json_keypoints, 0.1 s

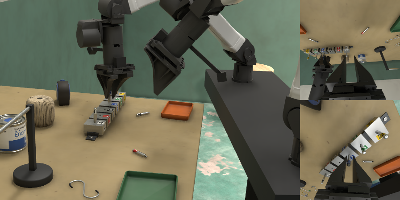R 489 -105 59, -8 14 -99, -88 -47 1, 18. L 358 99 143, 62 -9 -78, 14 99 0, 24. Camera 418 1121 461, -4 -95 -32, -100 2 4
{"right": {"points": [499.0, -121.8, 176.9, 505.6, -96.0, 58.4, 472.3, -113.8, 58.7]}, "left": {"points": [283.8, 109.7, 235.9, 361.6, 120.4, 142.6, 355.4, 77.2, 142.6]}}

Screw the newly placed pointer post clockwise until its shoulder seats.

{"right": {"points": [503.7, -118.4, 176.8, 499.1, -96.4, 58.5, 483.6, -109.0, 58.5]}, "left": {"points": [283.9, 109.8, 235.7, 361.6, 120.6, 142.4, 355.3, 77.4, 142.4]}}
